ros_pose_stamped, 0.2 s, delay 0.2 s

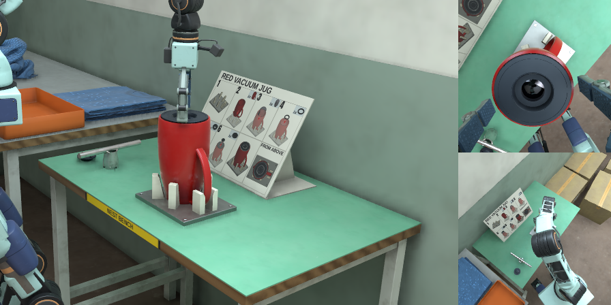R 477 -207 965, 0 -1 -100, -43 -90 0, 132. Base. Camera -118 -1653 1391, 43 85 -32, 90 -44 5
pose: {position: {x: 0.4768, y: -0.2072, z: 0.9646}, orientation: {x: 0.975, y: -0.221, z: 0.001, w: 0.003}}
gripper: {position: 0.1322}
base: {forward: 0.0000, left: 0.0000, turn_left: 0.000}

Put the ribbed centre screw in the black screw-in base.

pose: {position: {x: 0.4703, y: -0.1905, z: 1.0029}, orientation: {x: 0.975, y: -0.221, z: -0.003, w: -0.012}}
base: {forward: 0.0000, left: -0.0002, turn_left: 0.000}
